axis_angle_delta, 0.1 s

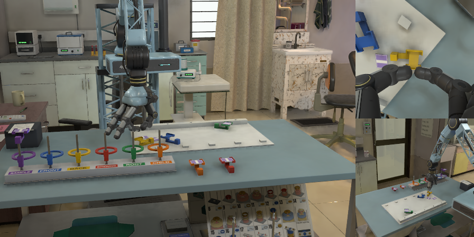R 635 -70 69, 0 0 -100, 44 -90 0, 3, tips 0 -17 157, 30 124 158, 0 9 160, -30 124 158. Base. Camera 2092 -330 524, -93 26 -27, 27 96 -1

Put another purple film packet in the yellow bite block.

position: -0.1 0.1 0.0; rotation: 0.45 0.74 -0.50 0.1; gripper: 0.2; thumb: 0.0 0.1 0.0; index: 0.0 0.1 -0.1; middle: 0.0 0.4 0.0; ring: 0.0 0.1 -0.1
base: 0.0 0.0 0.0
